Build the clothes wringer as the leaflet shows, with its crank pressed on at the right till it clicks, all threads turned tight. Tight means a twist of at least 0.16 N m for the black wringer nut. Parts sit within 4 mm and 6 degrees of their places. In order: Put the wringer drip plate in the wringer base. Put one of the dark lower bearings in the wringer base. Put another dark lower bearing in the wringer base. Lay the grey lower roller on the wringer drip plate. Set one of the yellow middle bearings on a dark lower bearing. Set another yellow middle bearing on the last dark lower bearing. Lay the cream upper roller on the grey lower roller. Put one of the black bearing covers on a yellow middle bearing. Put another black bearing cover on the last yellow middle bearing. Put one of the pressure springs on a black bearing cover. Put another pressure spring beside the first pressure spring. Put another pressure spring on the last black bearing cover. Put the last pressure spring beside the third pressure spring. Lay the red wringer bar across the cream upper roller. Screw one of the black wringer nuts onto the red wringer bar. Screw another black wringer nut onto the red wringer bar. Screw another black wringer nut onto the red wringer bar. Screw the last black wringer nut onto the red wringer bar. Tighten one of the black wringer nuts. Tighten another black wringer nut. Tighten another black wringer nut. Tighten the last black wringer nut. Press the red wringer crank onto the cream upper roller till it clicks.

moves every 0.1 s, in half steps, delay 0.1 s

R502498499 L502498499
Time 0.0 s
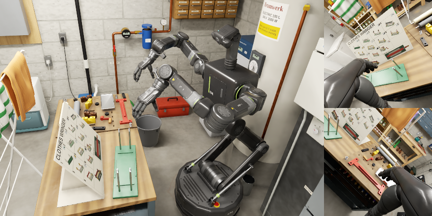C533 R480662597500600500411500455096t515488623i521606624m504606625r487607622l472604602e541621676 L488655486500600500589500545096t515512623i521394624m504394625r487393622l472396602e565634447

R503492498
R503482498
R503474498
R502474499
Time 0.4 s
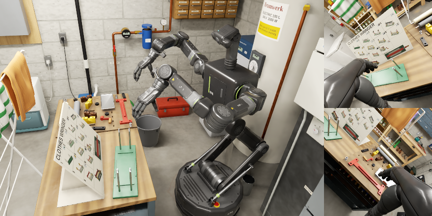C533 R480660596500600500411500455096t515488623i521606624m504606625r487607622l472604602e541620676 L488655486500600500589500545096t515512623i521394624m504394625r487393622l472396602e565634448

R502482499
hold
hold
hold
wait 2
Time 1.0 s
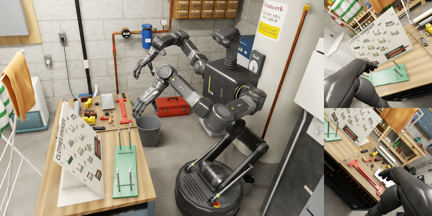C533 R480658597500600500411500455096t515488623i521606624m504606625r487607622l472604602e541618675 L488655486500600500589500545096t515512623i521394624m504394625r487393622l472396602e565634448

R505494497
hold
R504496500
hold
hold
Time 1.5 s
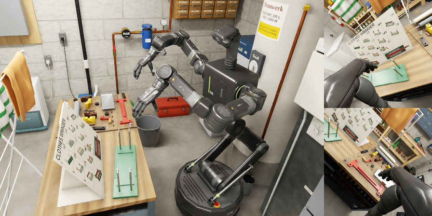C533 R480657596500600500411500455096t515488623i521606624m504606625r487607622l472604602e541618675 L488655486500600500589500545096t515512623i521394624m504394625r487393622l472396602e565634448

hold
R502498499
R497496502498502501500
R488496512497504502500
R479494520497508502500e498526508
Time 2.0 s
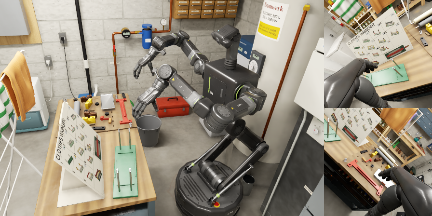C533 R479657597500600499410499456096t515488623i521606624m504606625r487607622l472604602e541619675 L488655486500600500589500545096t515512623i521394624m504394625r487393622l472396602e565634448

R472494527494510501500e495536508
R465496531492512502500e494544509
R461500533492514502500e490550506
R456502532493514500500e480558503
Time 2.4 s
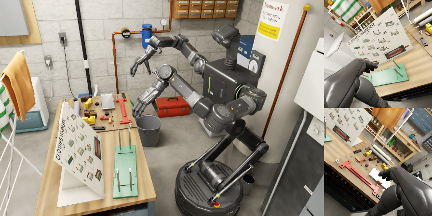C533 R472657603498600494407496463096t515488623i521606624m504606625r487607622l472604602e541626677 L488655486500600500589500545096t515512623i521394624m504394625r487393622l472396602e565634448

R454508528493514500500e471562494
R450510521495512499500e466560490
R449512512496510498500
R450514502498508497500e453552477
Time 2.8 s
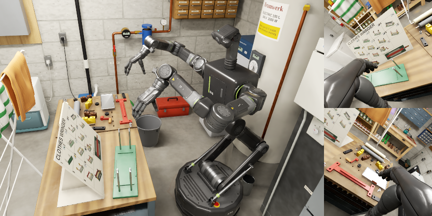C533 R462659608499599489404496472096t515488623i521606624m504606625r487607622l472604602e535638677 L488655486500600500589500545096t515512623i521394624m504394625r487393622l472396602e565634448

R451510492499506498500e452542471 L503498498
R454504481502504499500e448526464
R457502475506502499500e443520457
R461494470509500499500e449506459
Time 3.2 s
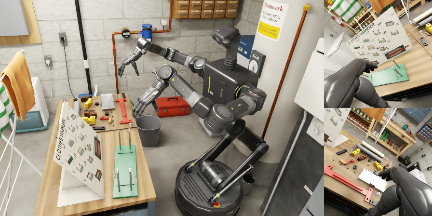C533 R450661605501599490403499475096t515488623i521606624m504606625r487607622l472604602e522648668 L488655486500600500589500545096t515512623i521394624m504394625r487393622l472396602e565634447

R465490470509500499500e454500460
R472486473508500502500e461496463
R477484474509500504500e464492464
R482484478508500502500e473492472
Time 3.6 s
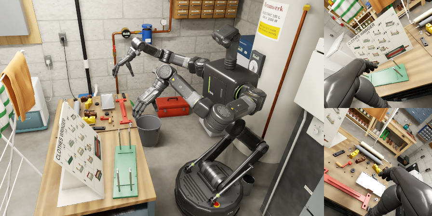C533 R444659600501600496403500475096t515488623i521606624m504606625r487607622l472604602e513647660 L488655486500600500589500545096t515512623i521394624m504394625r487393622l472396602e565634447

R488484484507500503500e479490478
R494488490505500501500e486490485
R499494494e493496493
hold
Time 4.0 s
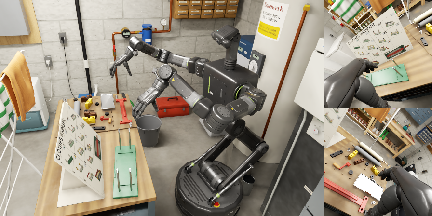C533 R441658598500600500403500475096t515488623i521606624m504606625r487607622l472604602e511646657 L488655486500600500589500545096t515512623i521394624m504394625r487393622l472396602e565634447

hold
hold
R502498499 L505498497
R492512502 L516498483499498503500
R480530505 L530496465497496507500
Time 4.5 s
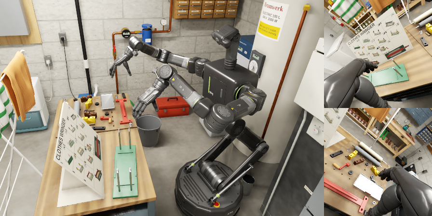C533 R440659598500600500403500475096t515488623i521606624m504606625r487607622l472604602e510646657 L489655485500600500589500545096t515512623i521394624m504394625r487393622l472396602e566635446

R465548507 L547494443496494509500
R452560510 L558492430495494510500
R446570512 L565492423493492511500
R445576513 L568492419493492511500e584506446
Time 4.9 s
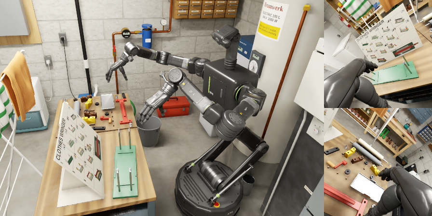C533 R431671600501600500403501475096t515488623i521606624m504606625r487607622l472604602e510649655 L499654472492600495587509549096t515512623i521394624m504394625r487393622l472396602e579637436

R445576513 L568492419494492513500
R444574515499500503500 L568492419493492511500
R446574514 L568492419493492511500
R451566511 L566492420493492511500
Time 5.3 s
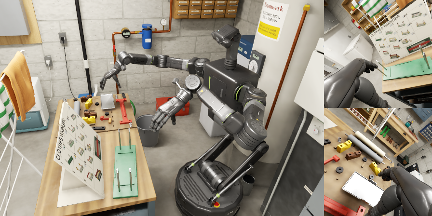C533 R420685603500600500403500475096t515488623i521606624m504606625r487607622l472604602e508653652 L511652457485598490583518553096t515512623i521394624m504394625r487393622l472396602e593639428

R460552508 L568492419491492512500
R475532506 L568494419491492512500
R488514503 L564492421493492511500e603504489
L560492429494492509500e593500495
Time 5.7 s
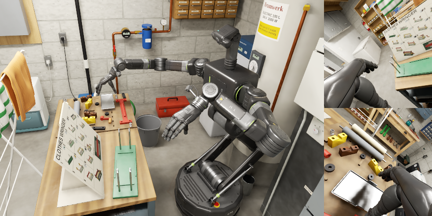C533 R413696604500600500403500475096t515488623i521606624m504606625r487607622l472604602e505657647 L525651438476596483577529556096t515512623i521394624m504394625r487393622l472396602e619642423

L547492443494494509500
L534496460494496506500
L518498480
L507498493
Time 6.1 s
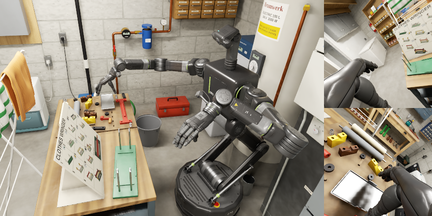C533 R413695604500600500403500475096t515488623i521606624m504606625r487607622l472604602e505657647 L532650429473594479574535558096t515512623i521394624m504394625r487393622l472396602e630642423

hold
hold
R503498501
hold
R502498503 L504496500
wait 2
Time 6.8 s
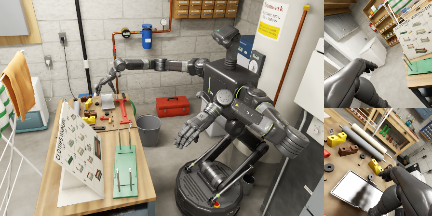C533 R412696604500600500403500475096t515488623i521606624m504606625r487607622l472604602e505657647 L532650429473594479574534558096t515512623i521394624m504394625r487393622l472396602e631642423

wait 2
Ri501500500r500492501l500499501
Ri502500500m501500500r500462496l502480507
Rm502500500r502437471l505448498
Ri502500500m502500500r502446450l507437471
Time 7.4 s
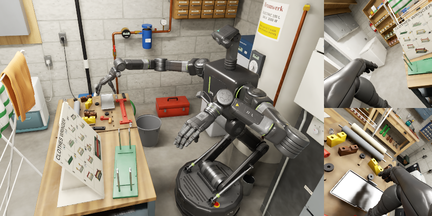C533 R412696605500600500403500475096t515488623i522605624m504606625r487594623l472600605e505658647 L532650429473594479574534558096t515512623i521394624m504394625r487393622l472396602e631642423

Rr502473451l505458452
Rr501495472
Rl500500482
hold
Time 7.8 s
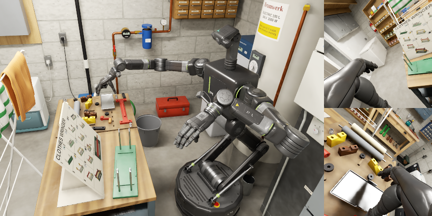C533 R412696605500600500403500475096t515488623i524605624m506606625r490540569l478538565e505657647 L532650429473594479574534558096t515512623i521394624m504394625r487393622l472396602e631642423

R502506499r500500499l501500498
R502524499r500500499
R502538499500498500500
R502544499
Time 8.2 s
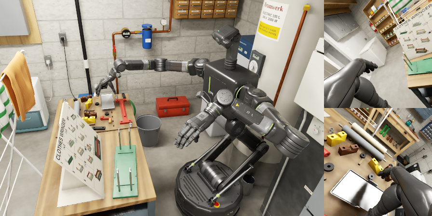C533 R412698604500600500403500475096t515488623i524605624m506606625r490540567l479539560e505658647 L533650429473594479574534558096t515512623i521394624m504394625r487393622l472396602e631642423

R502538499t500505501i500492501m500495500
R502532499
R503522501t500504501i500493501m500495500
Rt500507500i500495500m500495500
